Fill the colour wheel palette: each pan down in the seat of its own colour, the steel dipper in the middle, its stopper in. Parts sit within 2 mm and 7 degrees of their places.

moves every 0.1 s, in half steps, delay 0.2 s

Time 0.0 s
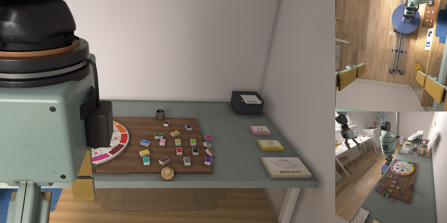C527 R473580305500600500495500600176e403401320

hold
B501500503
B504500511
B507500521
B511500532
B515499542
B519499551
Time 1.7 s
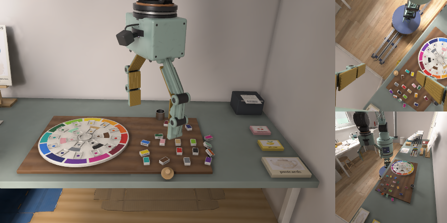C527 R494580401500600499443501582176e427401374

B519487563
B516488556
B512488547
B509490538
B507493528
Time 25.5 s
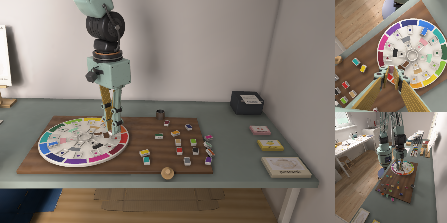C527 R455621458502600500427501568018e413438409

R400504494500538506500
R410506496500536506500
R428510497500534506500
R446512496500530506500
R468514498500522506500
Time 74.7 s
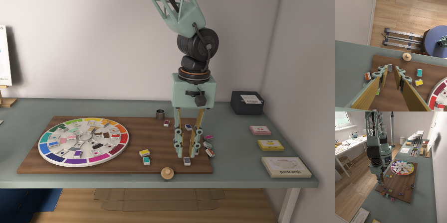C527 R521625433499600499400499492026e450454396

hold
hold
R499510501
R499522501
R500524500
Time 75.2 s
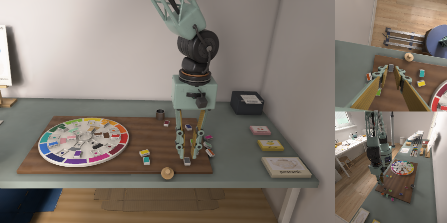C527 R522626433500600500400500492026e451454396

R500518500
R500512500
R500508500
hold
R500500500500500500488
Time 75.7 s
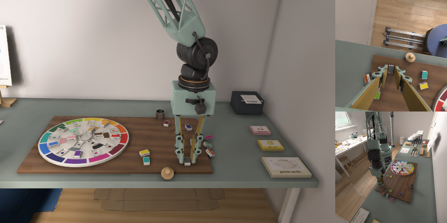C527 R522631433500600500400500492026e453457397

hold
hold
hold
hold
hold
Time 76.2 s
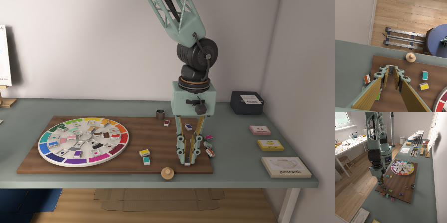C527 R522631433500600500400500492018e453457397

R500500500500500500494
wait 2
R500478500
R497458500500502500500
R477454502500504500500
R457468508500506500500
R429480513499508501500
R409486515499508501500
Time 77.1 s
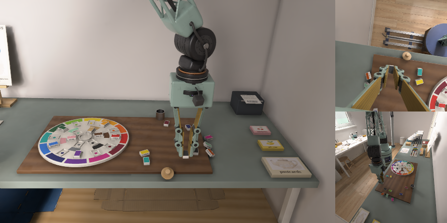C527 R519624433501600500400501494018e449453396

R398494518500508503500
R394498517500508503500
R392500518501508504500
R391500519500508506500
R391500519500508506500
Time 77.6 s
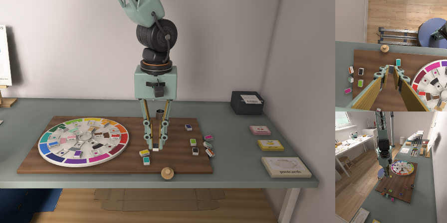C527 R493621438502600500400502502018e433444398

R391502519500508506500
R391500516501508504500
R391500516501508504500
R392500518501508504500
R392500518500508506500
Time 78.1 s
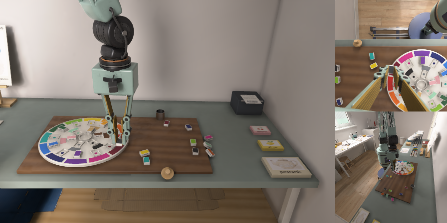C527 R464621443502600500400502510018e418437401

R399502517500508506500
R412506515500508506500
R429512513500508506500
R446514510501508504500
R465512506
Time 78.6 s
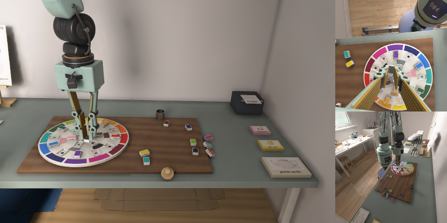C527 R439622447502600500401503516018e403433405

R482510504501502504500
R493508501
hold
hold
R500500500
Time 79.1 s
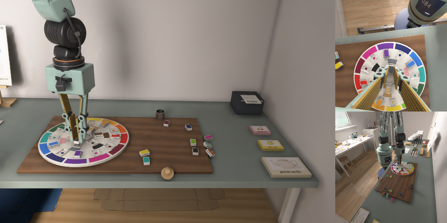C527 R430625448500600500402500520018e400433408

hold
hold
R500506500
R499510501
R500512503
R500510500
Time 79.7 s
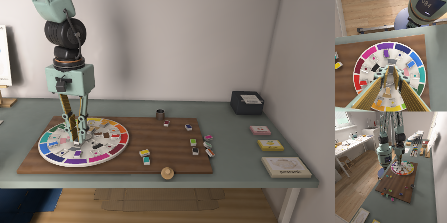C527 R430626448500600500402500520018e401433409

R500510500
R500508500
hold
hold
R500500500
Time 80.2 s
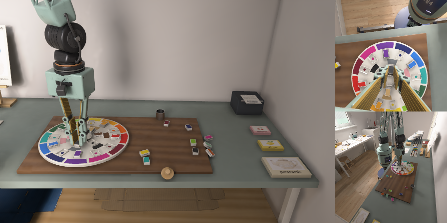C527 R430628448500600500402500520018e402435411

hold
hold
hold
R500500500500500500510
R500500500500500500508
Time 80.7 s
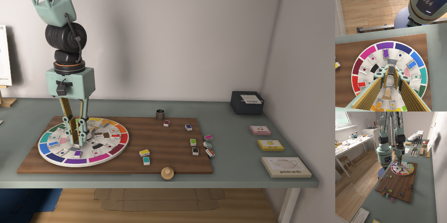C527 R430628448500600500402500520018e403435411

hold
hold
hold
R500492500
R500480500
R513476496500496500500
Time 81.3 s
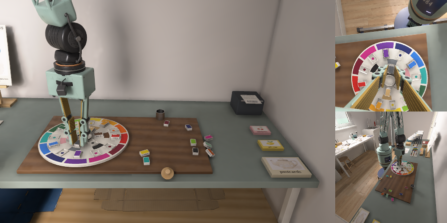C527 R430628448500600500402500520026e403435411

R533480491500490500500
R558488483500486500500
R577492479500486500500
R588498476500486500500
R592500475499486499500
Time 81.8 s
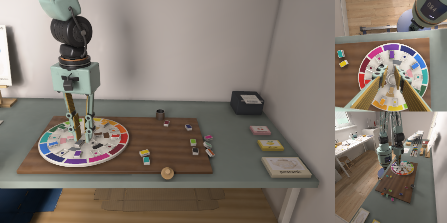C527 R437623446500600500401500514026e403433405

R595500472497486497500
R595500472499486496500
R595500472499486496500
R595502472499486496500
R588504473499488496500
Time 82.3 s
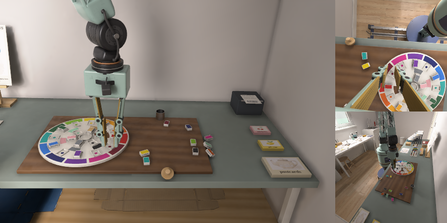C527 R461623439498600501400498501026e417436400

R580504476499488496500
R565508481499488496500
R551512487499488496500
R533512491499490496500
R520510495499494496500
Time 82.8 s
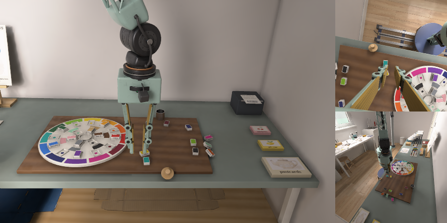C527 R484623433498600501401498488026e430441396

R509506497
R504504499
hold
hold
hold
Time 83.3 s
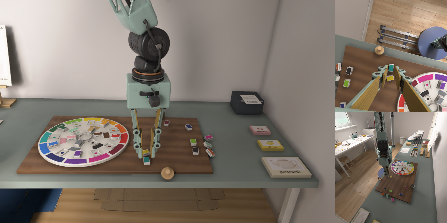C527 R489626431500600500401500483026e434443396

R499512501
R499522501
R500526500
R500518500
R500512500
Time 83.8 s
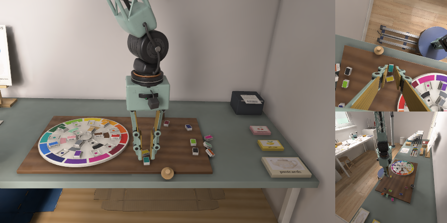C527 R489628431500600500401500483026e435444397

R500506500
hold
hold
R500500500500498500488
hold
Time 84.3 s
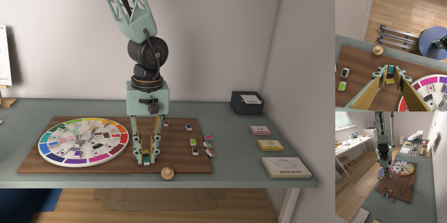C527 R489631431500600500401500483026e437446398

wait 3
R500500500500500500494
hold
hold
R500478500
R499458501500496500500
R483454505500482500500
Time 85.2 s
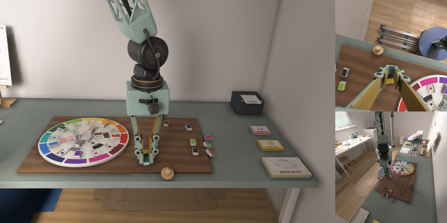C527 R489631431500600500402500483018e437446398

R466468511500468500500
R443480519500464500500
R426488524499462501500
R416496528499462501500
R412498527500462503500
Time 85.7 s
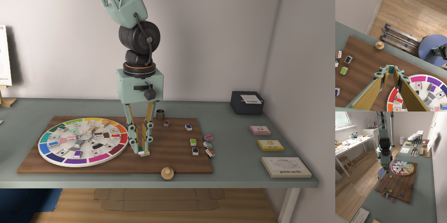C527 R482622434501600500407501464018e427439396

R412500527501464504500
R413500528501464504500
R413502528501462504500
R413500528501462504500
R412500527501464504500
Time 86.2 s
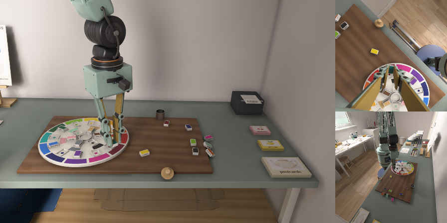C527 R461621440502600500423501436018e413435401

R412500527500464506500
R413500528501462504500
R413500528501462504500
R413500528501464504500
R413502528500464506500
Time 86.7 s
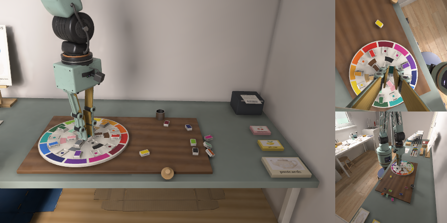C527 R435621449502600499453500412018e400432406

R419504525500462506500
R427508523501462504500
R442510517501466504500
R456512515501472504500
R473514509501480504500
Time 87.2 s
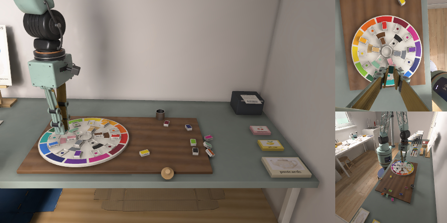C527 R413622456502600499487500401018e388431411

R484512507501486504500
R494508503500492503500
hold
R500502500
hold
